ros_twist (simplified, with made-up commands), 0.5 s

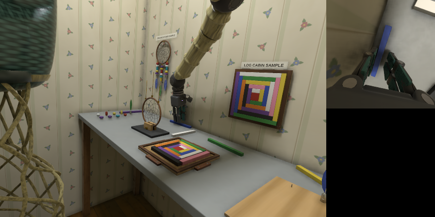R 839 -159 45, 22 -4 -97, -95 23 -23, 30. Camera -91 -620 289, 83 52 -18, 54 -84 8

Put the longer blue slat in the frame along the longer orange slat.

twist: {linear: {x: 0.005, y: -0.001, z: -0.025}, angular: {x: 0.00, y: 0.00, z: 0.00}}
gripper: {position: 0.030}
